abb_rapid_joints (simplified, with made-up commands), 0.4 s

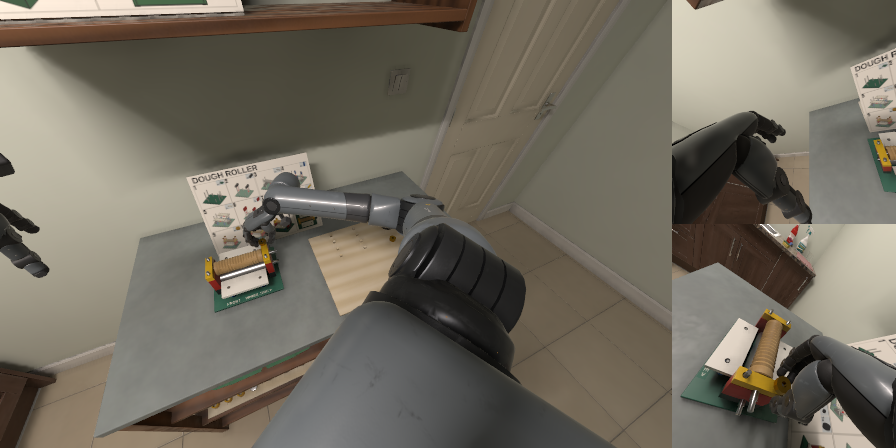R joints 17 58 -25 102 71 -55 -20, 569 -288 133, 0 -1 -100, 71 71 -1, 29, tips 17 24 124, 26 69 124, 6 69 125, -13 41 65. L joints 92 57 -67 92 -107 79 -124, 604 58 431, 0 0 -100, -100 0 0, 96, tips 17 13 122, 29 -106 123, 6 -107 125, -18 -107 121. Torso joints 756. Base. Head -53 47. Camera 98 -64 711, 41 -54 -73, -80 -61 0
T_ROB_R: MoveAbsJ [16.5,58.4,-25.2,102.4,71.1,-55.3,-20.5], v10, fine, tool0;
T_ROB_R: g_MoveTo 28.5;
T_ROB_R: Set_thumb [16.5,24.3,123.6];
T_ROB_R: Set_index [25.6,69.4,124.5];
T_ROB_R: Set_middle [5.6,69.3,124.7];
T_ROB_R: Set_ring [-13.2,40.6,65.0];
T_ROB_L: MoveAbsJ [92.0,57.5,-66.9,92.0,-107.4,79.0,-124.0], v10, fine, tool0;
T_ROB_L: g_MoveTo 96.0;
T_ROB_L: Set_thumb [16.9,12.6,122.0];
T_ROB_L: Set_index [29.1,-106.0,123.5];
T_ROB_L: Set_middle [5.6,-106.9,124.6];
T_ROB_L: Set_ring [-18.0,-107.0,121.0];
Set_torso [756.2];
Set_base [0.0,0.0,0.0];
Set_head [-52.7,47.0];

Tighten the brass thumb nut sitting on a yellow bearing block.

T_ROB_R: MoveAbsJ [35.6,51.7,-30.4,77.4,96.5,-83.3,-78.8], v300, fine, tool0;
T_ROB_R: g_MoveTo 28.8;
T_ROB_R: Set_thumb [16.1,23.9,123.6];
T_ROB_R: Set_index [25.5,69.5,124.5];
T_ROB_R: Set_middle [5.6,68.7,124.6];
T_ROB_R: Set_ring [-13.3,40.2,66.4];
